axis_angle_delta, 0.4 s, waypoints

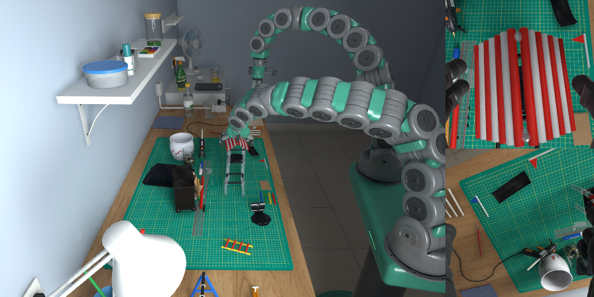R 577 -446 318, 0 0 -100, 12 99 0, 126, tips 0 -75 146, 12 74 147, -12 74 147. L 644 -244 173, 13 -58 -80, -99 -14 -6, 106, tips 0 63 145, 12 -60 147, -12 -61 146. Camera 504 916 794, 15 -86 -49, -98 -17 1

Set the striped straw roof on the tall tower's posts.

right position: 0.0 0.0 0.0
left position: -1.3 2.3 6.0; gripper: 10.7; thumb: 0.0 0.1 0.0; index: 0.0 0.0 0.0; middle: 0.0 -0.1 0.0
